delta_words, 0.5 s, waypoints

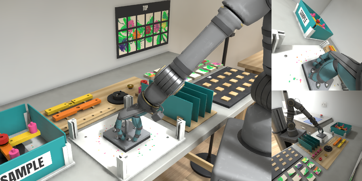R -21 446 618, 0 100 0, -95 0 31, 23, tips 13 22 105, 20 56 105, 6 58 106. Base. Camera 478, 0 43 90, 100 0 0

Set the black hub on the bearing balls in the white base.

R left 2 up 41 away 9 open 26t500484500i500517500m500515500 B500500500
